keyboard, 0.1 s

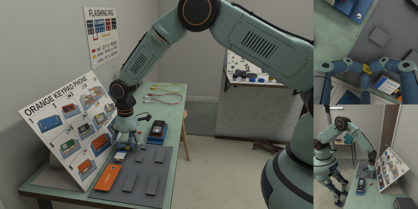R -117 490 673, 0 100 0, -15 0 -99, 15, tips 0 -15 131, 14 7 132, -15 7 132. Base. Camera 496, 0 41 91, 100 1 0

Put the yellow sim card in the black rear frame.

> d2 r12 w2 x4
